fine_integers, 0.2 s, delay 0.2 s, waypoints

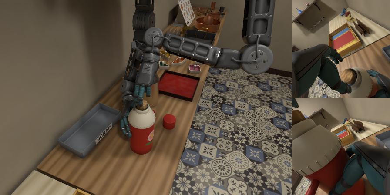R 385 82 109, -2 88 -47, 100 3 0, 96, tips 15 -14 122, 21 103 125, 4 101 126, -12 97 122. L 381 101 304, 1 0 -100, -85 -52 -1, 73, tips 15 -2 125, 23 -90 125, 6 -91 125, -10 -40 66. Base. Camera 815 550 802, -55 -55 -63, -72 70 3
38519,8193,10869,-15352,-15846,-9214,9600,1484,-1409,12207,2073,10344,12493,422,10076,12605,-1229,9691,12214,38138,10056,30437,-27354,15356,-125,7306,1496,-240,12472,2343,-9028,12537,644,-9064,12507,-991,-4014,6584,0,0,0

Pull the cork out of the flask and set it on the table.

38519,8224,10883,-15308,-15943,-9263,8711,1179,3261,12299,2089,7324,12899,433,7772,12572,-1233,8864,12267,38138,10056,28437,-27383,15433,-129,6185,1495,-675,12472,2341,-8237,12537,641,-8279,12508,-994,-4055,6606,0,2,-5
